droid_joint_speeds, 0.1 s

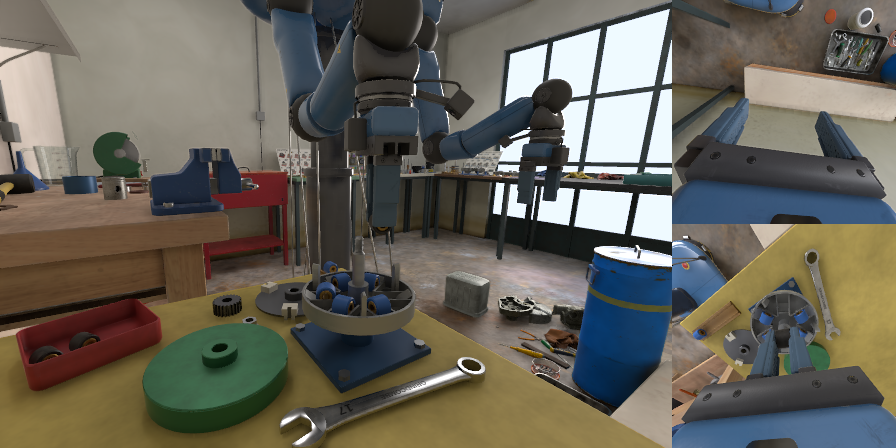R joints 9 29 80 0 -109 101, 595 -297 180, 0 0 -100, 94 -34 0, 19. L joints 3 12 104 0 -115 -3, 493 238 162, 0 0 -100, 0 100 0, 94. Torso joints 834. Base. Camera 906 -533 248, -86 47 -20, 48 88 1

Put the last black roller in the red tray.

[0.41, -0.19, 0.30, -0.01, -0.06, -0.96, 1.00, 0.01, 0.00, -0.01, 0.00, 0.00, 0.00, 0.00, 0.000, 0.000, 0.000, 0.00]
